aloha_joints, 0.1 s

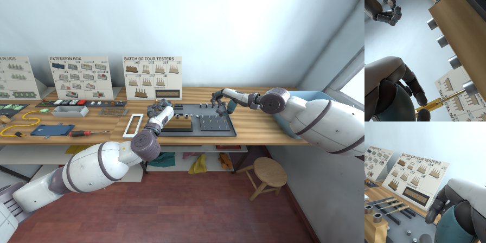R joints 78 64 -54 114 78 -31 20, 728 -170 142, 14 52 -84, 84 39 38, 10, tips 24 37 133, 26 80 135, 8 54 93. L joints 65 45 -60 130 -37 -62 -6, 722 127 186, 88 47 5, -47 87 -13, 0, tips 24 -43 133, 28 -71 136, 9 -55 79. Torso joints 392. Base. Head 0 45. Camera 231 0 545, 71 0 -71, 0 -100 0
[1.141, 0.785, -1.040, 2.277, -0.651, -1.076, -0.105, 0.00, 0.024, -0.043, 0.133, 0.028, -0.071, 0.136, 0.009, -0.055, 0.079, 1.369, 1.116, -0.935, 1.996, 1.361, -0.541, 0.349, 0.08, 0.024, 0.037, 0.133, 0.026, 0.080, 0.135, 0.008, 0.054, 0.093, 0.392, 0.000, 0.000, 0.000, 0.000, 0.786]

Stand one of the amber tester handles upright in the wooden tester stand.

[1.135, 0.785, -1.044, 2.270, -0.663, -1.071, -0.095, 0.00, 0.025, -0.051, 0.130, 0.029, -0.063, 0.131, 0.009, -0.055, 0.079, 1.370, 1.117, -0.934, 1.997, 1.362, -0.542, 0.349, 0.08, 0.024, 0.037, 0.133, 0.026, 0.080, 0.135, 0.008, 0.054, 0.092, 0.392, 0.000, 0.000, 0.000, 0.000, 0.786]
